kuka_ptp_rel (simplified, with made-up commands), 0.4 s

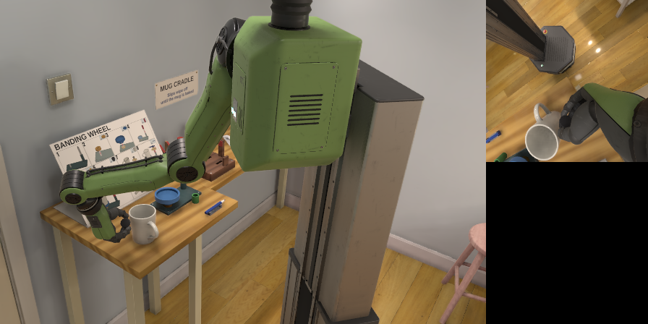R joints 15 18 64 -101 -70, 342 -393 108, -54 -70 -47, 7 52 -85, 21, tips 15 28 124, 24 63 125, 6 64 125, -10 43 55. Torso joints 923. Base. Camera 323 710 892, -25 -85 -47, -97 25 5

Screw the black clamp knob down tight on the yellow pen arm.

PTP_REL {A1 0.00, A2 1.21, A3 2.10, A4 1.00, A5 14.73}
GRIP(5.7)
